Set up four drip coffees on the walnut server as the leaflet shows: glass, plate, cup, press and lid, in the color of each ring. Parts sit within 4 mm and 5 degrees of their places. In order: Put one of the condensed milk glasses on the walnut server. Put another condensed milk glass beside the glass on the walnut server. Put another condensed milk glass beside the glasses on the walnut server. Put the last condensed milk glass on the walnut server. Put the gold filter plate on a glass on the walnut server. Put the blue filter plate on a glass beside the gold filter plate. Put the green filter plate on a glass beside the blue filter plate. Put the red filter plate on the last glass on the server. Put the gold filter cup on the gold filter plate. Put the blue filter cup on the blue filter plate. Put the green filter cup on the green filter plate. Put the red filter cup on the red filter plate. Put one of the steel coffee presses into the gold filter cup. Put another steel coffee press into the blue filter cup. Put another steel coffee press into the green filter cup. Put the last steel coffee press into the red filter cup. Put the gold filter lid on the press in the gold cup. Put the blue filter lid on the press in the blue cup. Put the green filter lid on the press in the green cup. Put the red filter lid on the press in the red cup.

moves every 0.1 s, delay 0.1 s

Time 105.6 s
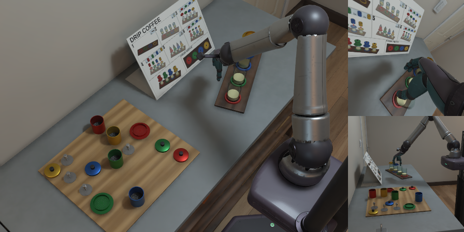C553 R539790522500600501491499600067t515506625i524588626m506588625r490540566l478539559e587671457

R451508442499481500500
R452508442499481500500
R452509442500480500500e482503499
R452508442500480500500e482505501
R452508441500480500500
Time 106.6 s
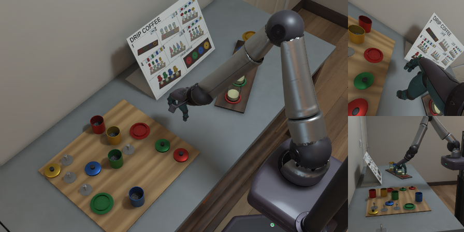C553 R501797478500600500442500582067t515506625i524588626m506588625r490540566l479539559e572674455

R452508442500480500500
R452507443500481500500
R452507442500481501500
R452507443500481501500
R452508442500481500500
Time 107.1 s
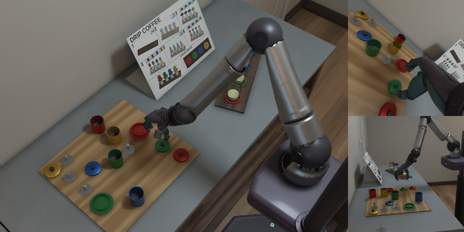C553 R480801452500600500420500561067t515506625i524588626m506588625r490540566l479539559e555681453

R452508442500482500500
R452508442500483500500
R453507442500484501500
R453507443500485501500
R453508443499486501500
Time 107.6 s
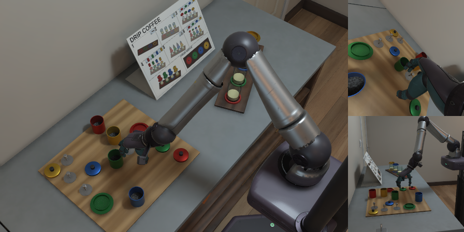C553 R460804429501600500408500539067t515506625i524588626m506588625r490540566l479539559e540689446

R453509443499486501500e464530479
R454510445500488501500e465532478
R457512448500489501500
R463514454500491500500
R470517463500493500500
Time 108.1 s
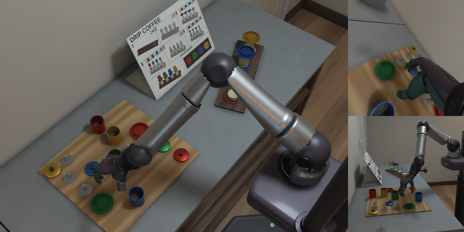C553 R441809407500600500403500523067t515506625i524588626m506588625r490540566l479539559e526701437

R480517474
R489515486500498501500
R496511494
hold
hold
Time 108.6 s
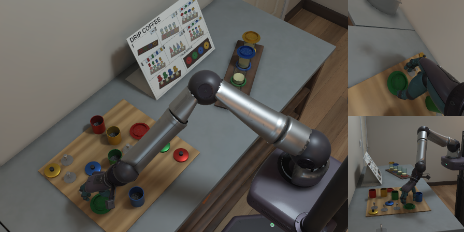C553 R434815398500600500402500518067t515506625i524588626m506588625r490540566l479539559e521708432

hold
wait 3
R502499501
R503499501
hold
hold
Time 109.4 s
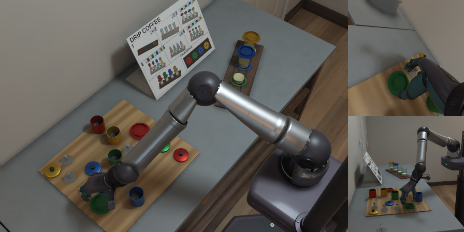C553 R434816398500600500402500518067t515506625i524588626m506588625r490540566l479539559e521708432

R502499501
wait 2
R502502500t500502500i500499500m500499500
R503505500t500507500i500497500m500496500r500500499l500501499
R503510500t500502500i500499500m500498500r500500501l501500500
R503513500t500499500r500500501
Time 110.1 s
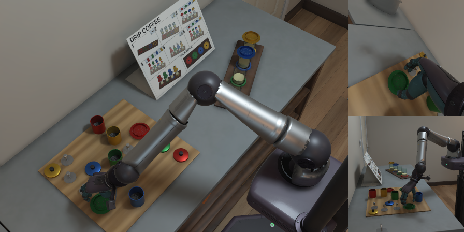C553 R435817399500600500402500518061t515510625i524586626m506586626r490540565l478539559e521709432

R502512500m500501500r500500501l500500501
R501509499
hold
hold
hold
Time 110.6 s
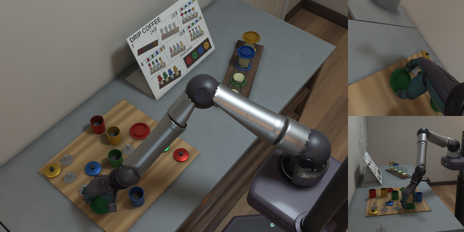C553 R435821398500600500402500518064t515507625i524586626m506586625r490540566l478539560e520711432

hold
Rt500504500i500495500m500495500
hold
Rt500504500i500495500m500495500
Rt500504500i500495500m500495500
Rt500499500i500495500m500499500
Rt500503500i500499500m500499500
Rt501509499i499498499m500497499r500500498l501500498
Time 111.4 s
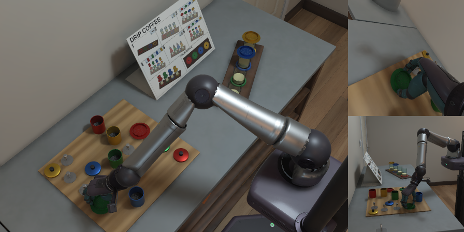C553 R435821398500600500402500518056t515509625i524580626m506580626r490540566l478539560e520711432

Rt501515499i499496500m500495499r500500497
Rm500494499r500500497l501500497
Rt500514499i499492500m500492499r500500497
Rr500500497l501500497
Rr500500497
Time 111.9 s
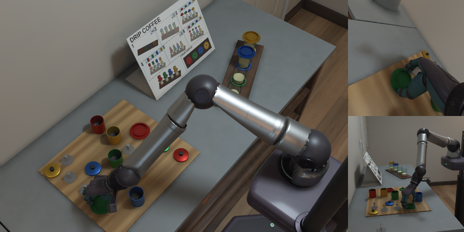C553 R435821398500600500402500518054t515512624i524581626m506580626r490540562l479539557e520711432

hold
Rr500500497l500500498
hold
R502496501
R502490500r499501498l500501498e502497503
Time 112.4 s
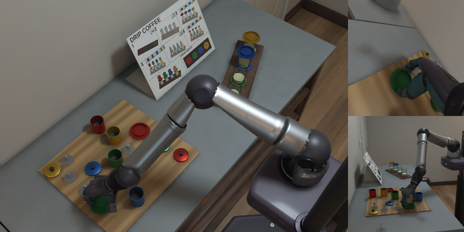C553 R435821398500600500402500518054t515512625i524580626m506580626r491540559l479539553e520711432

R504480503e506489506
R508469507500501500500e512480509
R517464517500503500500r500502499l500501499
R529464530500506500500
R540470541500509500500
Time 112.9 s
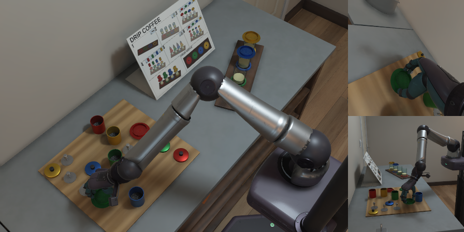C553 R439810403500600500402500520054t515512625i524580626m506580626r490542556l478541551e525702436

R548477549500511500500e536463524
R551484553500513500500
R552488554500514500500
R553491554500515500500
R553492554500516499500
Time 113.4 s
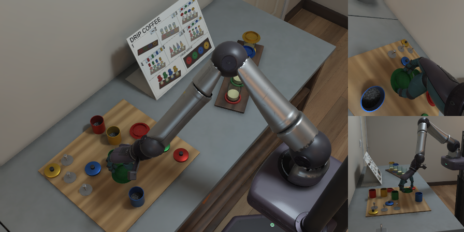C553 R456804421499600500406499535054t515512625i524580626m506580626r490542556l478541551e537691443

R553493554500517499500
R553492554500518499500
R553493554500519500500
R553493554500520500500
R553493554500521500500
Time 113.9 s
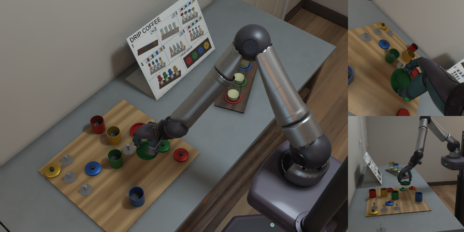C553 R476801444500600500418500557054t515512625i524580626m506580626r490542556l478541551e552681449

R553493555500521500500
R553492555500521500500
R553493555500521499500
R553493554500522499500
R553493554500522499500e530490503
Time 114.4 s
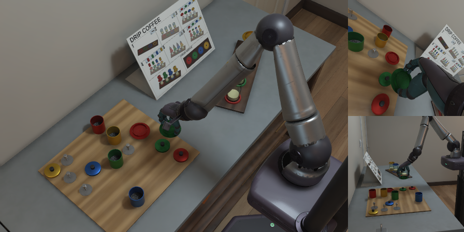C553 R499798468500600500440500580054t515512625i524580626m506580626r490542556l478541551e568673452

R552493554500522500500
R552493554500521500500
R553493554500521500500
R553492554500521500500
R553492554500521500500
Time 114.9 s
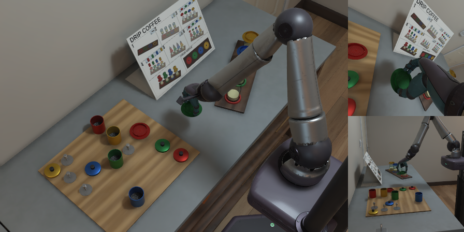C553 R520795490500600500467500594054t515512625i524580626m506580626r490542556l478541551e579670453

R552492553501520500500
R552492554501520500500
R552493553501519499500
R552493554500518500500
R553493554500517500500e519505510
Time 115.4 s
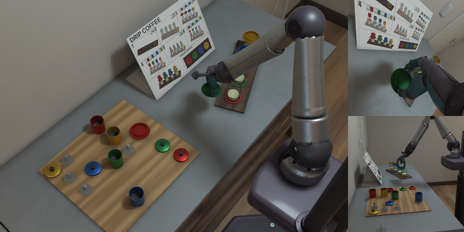C553 R540793512500600500494500600054t515512625i524580626m506580626r490542556l478541551e586669454

R553493554500516500500e521507512
R553494554500515500500e521509514
R551496552500514500500e519511515
R549498549501512500500e518514516
R542502543501510500500e516515517
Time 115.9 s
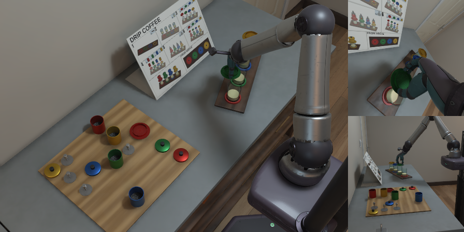C553 R559791532500600499513501599054t515512625i524580626m506580626r490542556l478541551e593672458

R535507535501507500500
R525510525500505500500
R515512514
R507510505
hold
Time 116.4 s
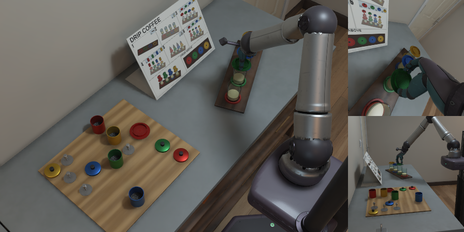C553 R570795545500600499522501598054t515512625i524580626m506580626r490542556l478541551e598678465

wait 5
R500499498
hold
hold
hold
R500500499
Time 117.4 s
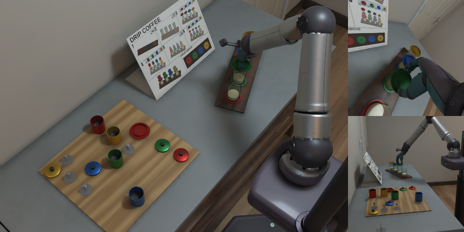C553 R570795544500600500522500598054t515512625i524580626m506580626r490542556l478541551e597678465

R500501499
R499502499
R499504499
R499505499
R500505499
R500505499
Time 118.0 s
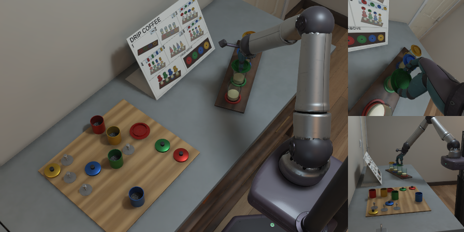C553 R570797544500600499522501598054t515512625i524580626m506580626r490542556l478541551e597679466

R500505499
R500505499501500500500
R500505499
R501504499
hold
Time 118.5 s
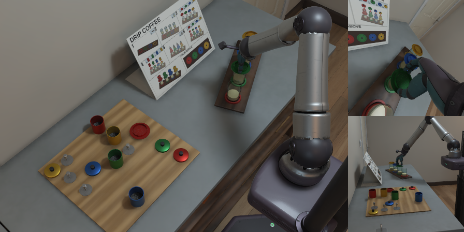C553 R570799544500600500522500598054t515512625i524580626m506580626r490542556l478541551e595680467

R501501499
hold
hold
Rt499510499i500495499m500494499
R501499499t500503500i500498500m500498500
Rt500499500i500501500m500501500
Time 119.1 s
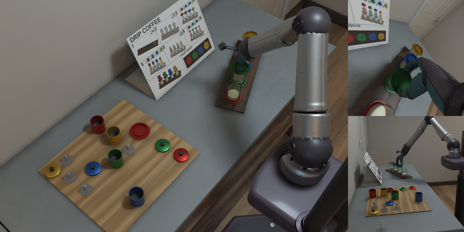C553 R570800544500600500522500598054t514511624i524580626m506580626r490542556l478541551e595681467

Rt500497500i500504500m500504500
R500499499t500496500i500505500m500505500
Rt500495500i500506500m500508500r500500503l500500503
Rt501498500r500499504l500499503
Rr500498507l501498506
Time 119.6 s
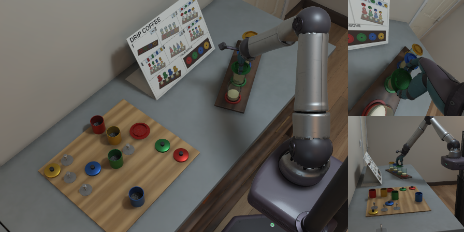C553 R570800544500600500522500598066t515506625i524587626m506587626r490542558l478541552e595681467

R501496499m500500499
R501491499m500498500r500499505l500500503
R499481498r500500502l500500502
R495471495500499500500r500500502l500500502
R485466489500497500500e505483482
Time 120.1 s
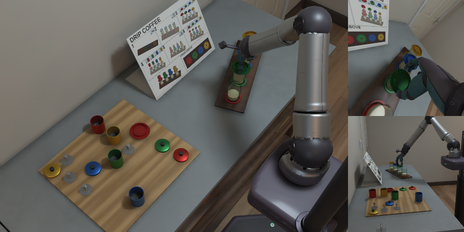C553 R570796544500600500522500598066t515506624i524588626m506587626r490540565l479539558e596678465

R470469479500494500500e499482481
R455478471500491500500e491485484
R444488464500488500500e484489487
R439497461500485499500
R438503459500483500500
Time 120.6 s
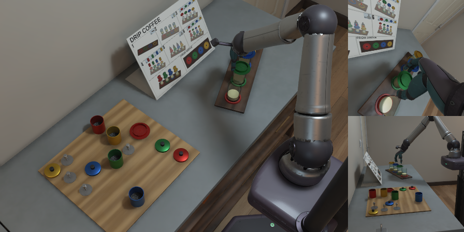C553 R555787535500600500511500599066t515506624i524588626m506587626r490540566l479539559e593672458

R438506459500481500500
R438507459500480500500e479501499
R438508459499479500500e480504501
R438508459499478500500e480506503
R437509459500477500500e478508503
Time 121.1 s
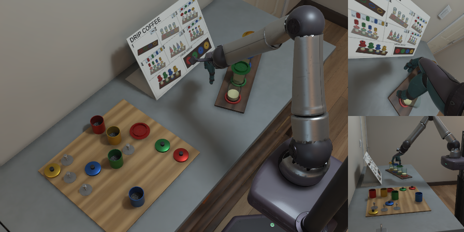C553 R530790519500600500484500599066t515506624i524588626m506587626r490540566l479539559e584672457

R438509459500477500500e477509504
R437509459500477501500e476511505
R438508459500478501500e475512505
R438509459500478501500
R438508460500479500500
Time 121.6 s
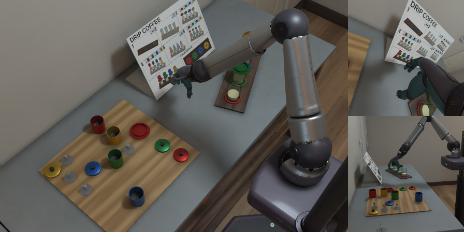C553 R507793504500600500457500590066t515506624i524588626m506587626r490540566l479539559e576676458

R438509460500480500500
R438509459500481500500
R440510460500483501500e467522504
R443511463500485501500e468523503
R450511468500488501500e470523502
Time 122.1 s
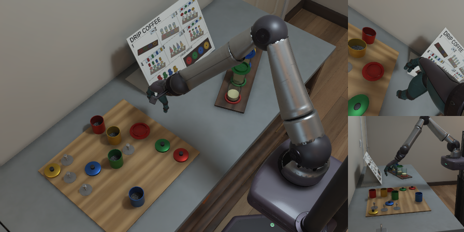C553 R479798486501600500432500573066t515506624i524588626m506587626r490540566l479539559e561684460

R459511473500491500500e473521500
R470511479500494500500e478518500
R480510486
R489508492500498501500
hold
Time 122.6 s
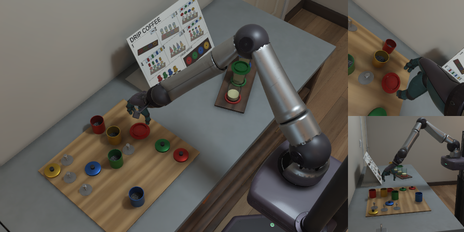C553 R465802477501600500425500566066t515506624i524588626m506587626r490540566l479539559e552691460

hold
hold
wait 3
R502499501
hold
hold
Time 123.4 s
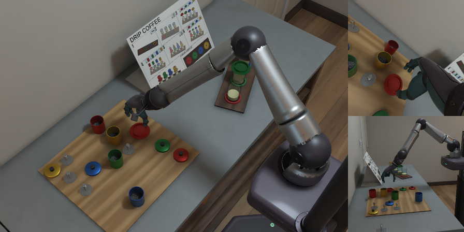C553 R464803477500600500424500565066t515506624i524588626m506587626r490540566l479539559e552691460

hold
hold
R502503500
R502507500
R502516500
R502523499
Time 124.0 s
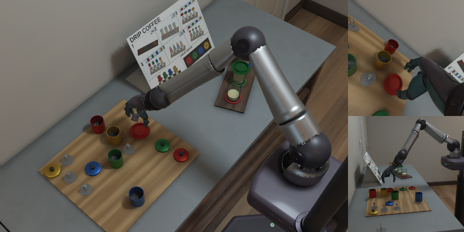C553 R464805477500600500424500565066t515506624i524588626m506587626r490540566l479539559e552692460

R502526499
R502525499
R502519500
R502513500
R502507500
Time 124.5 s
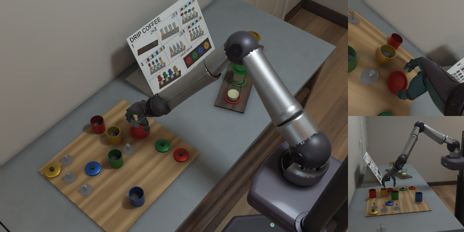C553 R464814477500600500424500565066t515506624i524588626m506587626r490540566l479539559e548697461

hold
hold
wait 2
R501502500t500502500m500499500
R501506500t500507500i499498500m500496499r500500498l500500499
R501511500t500502500i499500500m500499500r499500500l501500500
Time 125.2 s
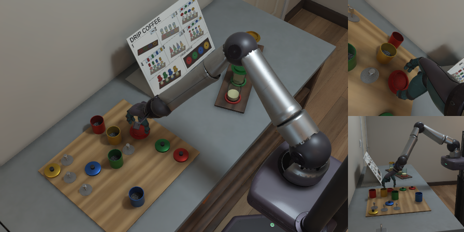C553 R464816477500600500424500565066t515506624i524588626m506587626r490540566l479539559e548699462

R501513500t500499500i500499500r500500501
R501512500r500500501l500500501
R501510499
hold
hold
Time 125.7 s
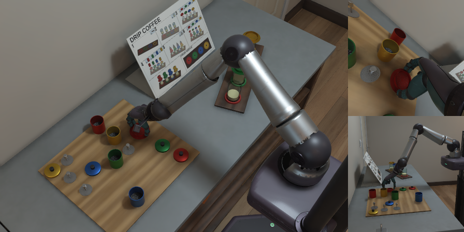C553 R464821477500600500424500565063t515508625i524587626m506586626r490540566l479539560e546703463

hold
hold
Rt500505500i500496500m500495500
hold
Rm500495500
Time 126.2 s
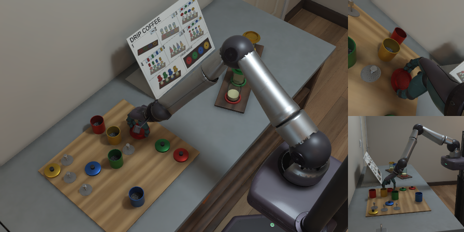C553 R464821477500600500424500565059t515510625i524584626m506584626r490540566l478539560e546703463

Rt500499500i500496500m500498500
Ri500496500m501500500
Ri500496500
Rt500503500i500500499m500498500
Rt500509499i500498499m500496499r500500498l500500499
Rt501514499i499496500m499494499r500500497l501500497
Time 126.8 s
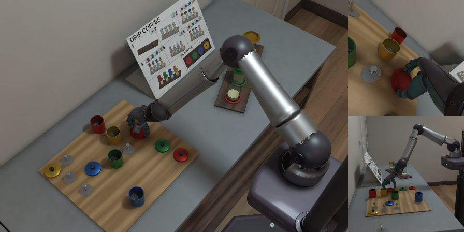C553 R464821476500600500424500565056t515510624i524581625m506581626r490540566l478539560e546703463

Rt501514499i499494500m500493499r500500497
Rt501514499i499492500m500492499r500500497l501501497
Rt500513499r500500497
Rm500492498r500500497l500500498
Rr500500497l500500498
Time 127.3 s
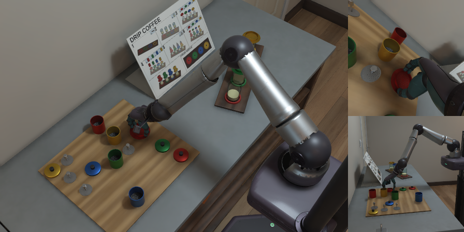C553 R464821476500600500424500565054t515511624i524580626m506580626r490540561l479540555e546703463

hold
Rt501514499i500494499r500501497l500501498
hold
R502497500
R502492500r500501499l500501498
R506484502500501500500
R513474506500502500500
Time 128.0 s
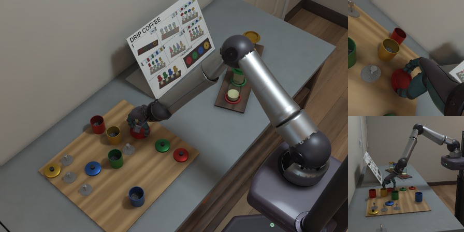C553 R465819477500600500424500566054t515511625i524579625m506580625r490541557l478542551e547701463

R526468511500504500500r499501499
R540467517500506500500
R552470522500509500500
R559474525500511500500e541469502
R562479527500513500500
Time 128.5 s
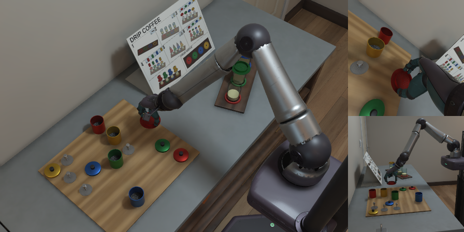C553 R480807483500600500431500572054t515511625i524579625m506580625r490542556l478542551e559688462

R563482527500514500500
R564484527500516499500
R565485527500517499500
R565486527500517500500
R565486527500517500500
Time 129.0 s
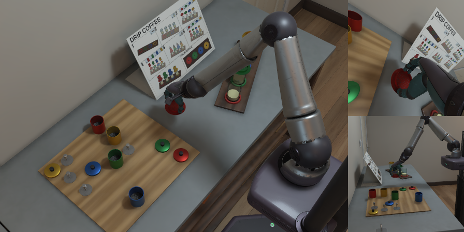C553 R505801495500600501448500585054t515511625i524579625m506580625r490542556l478542551e574679461

R564486527500518500500
R564486527500518500500
R564486527500518500500
R565486527500517499500
R565487527499516499500
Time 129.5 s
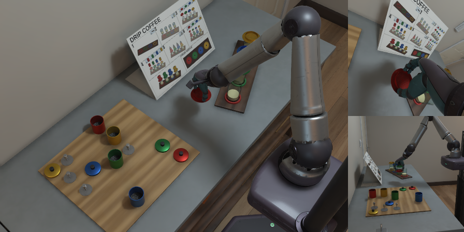C553 R530795506500600501471499596054t515511625i524579625m506580625r490542556l478542551e586671456

R565488527500515500500
R562490527500513500500
R559492525500511500500
R551497521500509499500
R541503517500507499500
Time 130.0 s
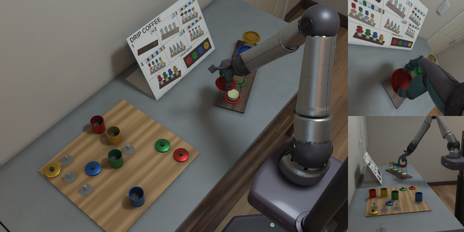C553 R555792517500600500488500599054t515511625i524579625m506580625r490542556l478542551e595668453

R529508511
R517510506500502500500
R508508502
R502505500
hold
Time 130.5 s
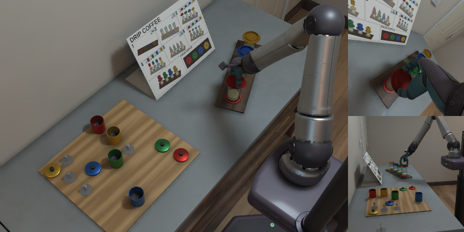C553 R562795520500600500492500600054t515511625i524579625m506580625r490542556l478542551e598670455

hold
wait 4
R501500498
hold
hold
hold
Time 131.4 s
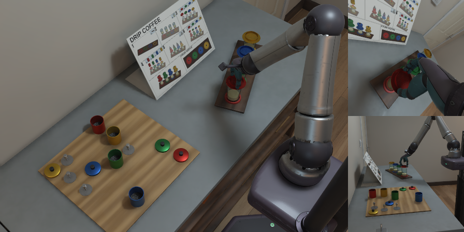C553 R562795520500600500491500600054t515511625i524579625m506580625r490542556l478542551e598670456

hold
R500500499t502515498m499493499r500501500
R500502500
R500503500
R500505500
R501505500
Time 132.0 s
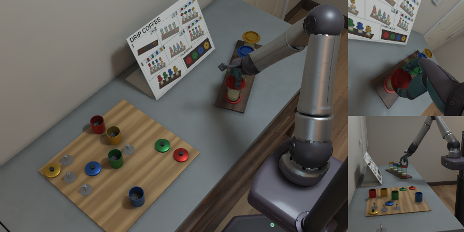C553 R562796520500600500492500600053t517512624i524580625m506580625r490543556l478542551e598671457

R501506499
R501505499
R501505499t500514499
R501505499
R501505499
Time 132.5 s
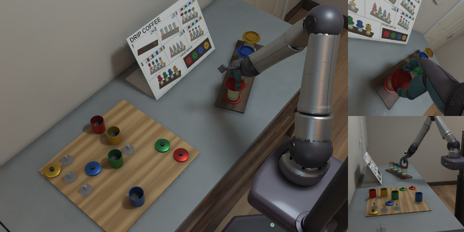C553 R562799520500600500492500600053t516511624i524580625m506580625r490543556l478542551e599673459

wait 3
Rt499511499i499495500m500495499
R500499499t500504500i500498500m500498500
Rt500499500i500501500m500501500
Rt501497500i500503500m500503500
R501499499t500495500i500505500m500505500
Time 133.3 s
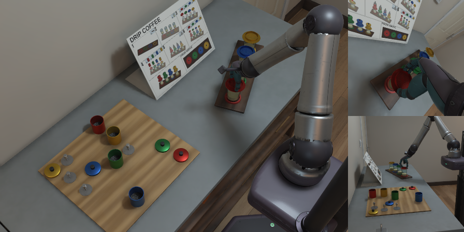C553 R562800521500600500492500600055t516510625i524581625m506581626r490543556l478542551e600673460

Rt500495500i500506500m500507500r500499502l500498504
Rt499497500r500498506l500499503
Rt499500500m501502500r500499504l501498506
R501496499l501500503
R500491499r500500502l500500503
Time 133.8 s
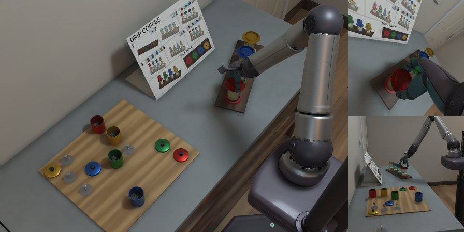C553 R562800521500600500492500600067t516505625i524587625m506588625r490541561l478540555e600673460

R499482498l500500502
R496472497r500500502
R486467493r500500502
R470469486500499500500r500500502l501500501
R454478479500498500500
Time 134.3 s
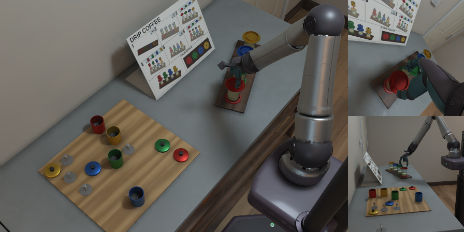C553 R560792520500600500492500600066t515506625i524587625m507588625r490541563l478540558e597668453

R443488474500497500500r500500501
R437497471500497500500r500499501
R434502471500497500500e474507506
R434506470500496500500r500499501e472511510
R434508470500496500500e470514512
